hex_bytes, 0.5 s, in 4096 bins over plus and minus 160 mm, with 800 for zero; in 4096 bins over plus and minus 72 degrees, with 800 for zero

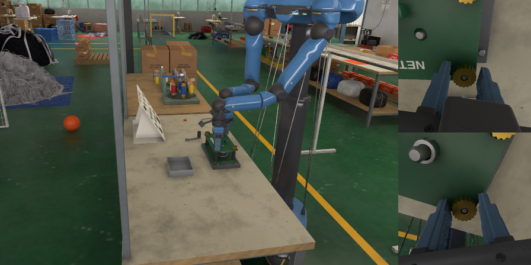R 163 712 1807, 0 100 0, -68 0 73, 36. L 112 710 1580, 0 100 0, 4 0 -100, 36. Base. Camera 1621, 1 37 93, 100 -3 0

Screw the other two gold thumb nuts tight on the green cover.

80080080080180081CFEE7FC8037FC80080081CFFF800800800
